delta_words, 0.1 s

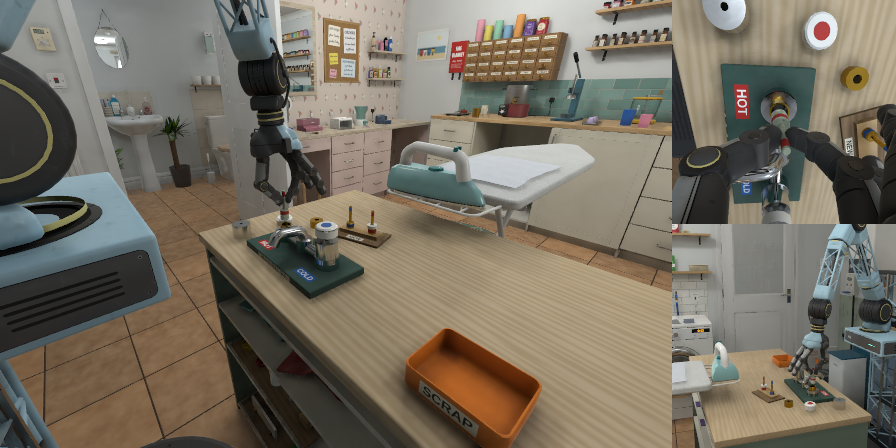R -134 249 746, 7 100 6, 78 -9 62, 0, tips 0 -14 175, 30 99 175, 0 10 177, -30 98 175. Camera 386, 0 40 92, 100 1 0

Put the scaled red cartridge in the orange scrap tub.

R right 1 up 5 near 2 open 1t500531482i500500500m500453467r500500500
